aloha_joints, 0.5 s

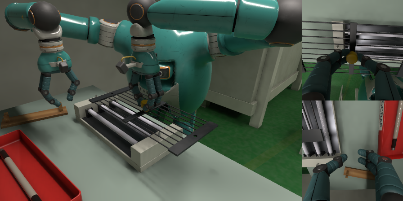R joints 114 75 -71 117 105 -92 93, 444 -186 132, -1 1 -100, 91 -41 -1, 25, tips 0 -21 145, 12 21 146, -12 20 146. L joints 123 57 -73 117 -73 92 -26, 405 73 149, 1 2 -100, -41 -91 -2, 17, tips 0 18 145, 12 -15 146, -12 -17 146. Torso joints 393. Base. Camera 874 281 406, -83 -34 -44, -38 93 1
[2.152, 0.994, -1.270, 2.046, -1.271, 1.614, -0.451, 0.13, 0.000, 0.018, 0.145, 0.012, -0.015, 0.146, -0.012, -0.017, 0.146, 1.990, 1.309, -1.237, 2.042, 1.835, -1.606, 1.626, 0.20, 0.000, -0.021, 0.145, 0.012, 0.021, 0.146, -0.012, 0.020, 0.146, 0.393, 0.000, 0.000, 0.000]

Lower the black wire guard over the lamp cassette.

[2.210, 0.696, -1.316, 1.982, -1.300, 1.557, -0.226, 0.02, 0.000, -0.005, 0.134, 0.012, 0.001, 0.140, -0.012, 0.004, 0.136, 1.952, 1.402, -1.246, 1.933, 1.817, -1.617, 1.417, 0.20, 0.000, -0.021, 0.145, 0.012, 0.020, 0.146, -0.012, 0.020, 0.146, 0.393, 0.000, 0.000, 0.000]
